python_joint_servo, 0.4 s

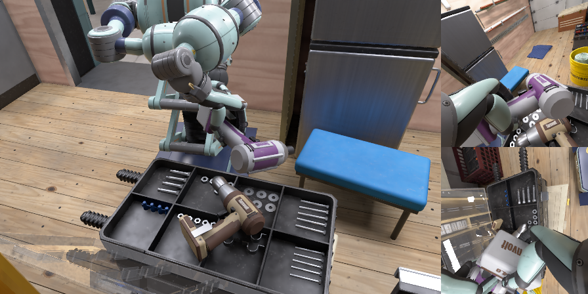R joints 94 -12 -90 87 -141 80 59, 553 258 814, 82 57 -1, 18 -28 -94, 68, tips 15 9 125, 21 92 127, 4 92 125, -13 92 121. L joints 112 10 -129 36 108 -114 153, 654 289 807, 15 5 -99, 72 -69 7, 19, tips 16 -31 123, 21 -67 126, 3 -62 125, -11 -62 121. Torso joints 104. Camera 1189 404 1252, -74 -19 -65, -20 98 -6
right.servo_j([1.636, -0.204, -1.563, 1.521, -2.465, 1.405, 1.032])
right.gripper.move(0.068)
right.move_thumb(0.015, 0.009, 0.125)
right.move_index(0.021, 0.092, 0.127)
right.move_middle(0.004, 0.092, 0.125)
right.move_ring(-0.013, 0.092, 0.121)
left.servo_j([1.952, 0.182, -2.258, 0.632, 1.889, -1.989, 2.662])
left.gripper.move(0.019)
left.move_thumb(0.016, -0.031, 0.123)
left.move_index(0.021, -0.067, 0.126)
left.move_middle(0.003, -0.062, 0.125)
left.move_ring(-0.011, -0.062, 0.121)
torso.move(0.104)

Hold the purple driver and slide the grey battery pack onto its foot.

right.servo_j([1.639, -0.195, -1.560, 1.550, -2.465, 1.423, 1.046])
right.gripper.move(0.053)
right.move_thumb(0.018, 0.052, 0.115)
right.move_index(0.021, 0.073, 0.128)
right.move_middle(0.004, 0.077, 0.124)
right.move_ring(-0.012, 0.085, 0.121)
left.servo_j([1.960, 0.181, -2.261, 0.640, 1.886, -1.996, 2.683])
left.gripper.move(0.004)
left.move_thumb(0.020, -0.066, 0.106)
left.move_index(0.020, -0.042, 0.116)
left.move_middle(0.005, -0.052, 0.120)
left.move_ring(-0.012, -0.058, 0.120)
